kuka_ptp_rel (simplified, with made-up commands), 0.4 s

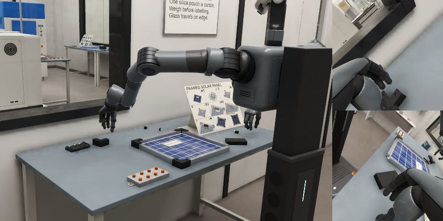R joints 71 90 -121 98 -25 44 54, 393 -323 75, 0 0 -100, -9 100 0, 39, tips 17 19 124, 26 75 125, 6 74 125, -13 40 66. L joints 68 73 -102 81 67 -19 47, 665 428 99, 0 0 -100, -100 -1 0, 45, tips 16 -16 123, 26 -78 125, 6 -77 124, -13 -40 66. Torso joints 728. Base. Camera -882 1161 620, 80 -55 -24, -56 -83 4

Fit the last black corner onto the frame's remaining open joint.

R: PTP_REL {A1 0.04, A2 0.24, A3 -0.03, A4 0.30, A5 -0.15, A6 -0.13, A7 0.03}
R: GRIP(39.3)
L: PTP_REL {A1 -5.65, A2 -8.15, A3 4.75, A4 -9.96, A5 -11.05, A6 -6.73, A7 19.23}
L: GRIP(45.0)
